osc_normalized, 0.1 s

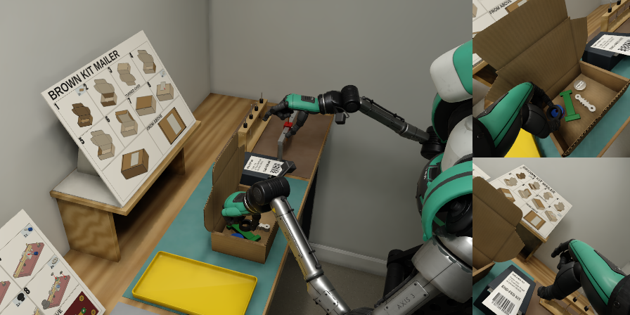R 521 -237 206, 57 13 -81, 79 20 58, 47, tips 15 4 125, 15 89 125, 6 44 74, -10 40 66, -22 39 60. L 500 74 91, -6 -20 -98, -97 25 1, 17, tips 15 -25 124, 15 -68 125, 7 -45 63, -10 -42 56, -22 -42 51. Base. Camera 205 873 871, 31 -77 -56, -93 -38 1

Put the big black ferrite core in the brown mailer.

[0.000, 0.000, 0.000, 0.000, 0.000, 0.000, 0.02, 0.000, 0.000, 0.000, 0.000, 0.000, 0.000, 0.000, 0.000, 0.000, 0.000, 0.000, 0.000, 0.000, 0.000, 0.000, 0.002, -0.007, -0.001, 0.000, 0.000, 0.000, 0.97, 0.000, 0.000, 0.000, 0.000, 0.000, 0.000, 0.000, 0.000, 0.000, 0.000, 0.000, 0.000, 0.000, 0.000, 0.000, 0.000, 0.000, 0.000]
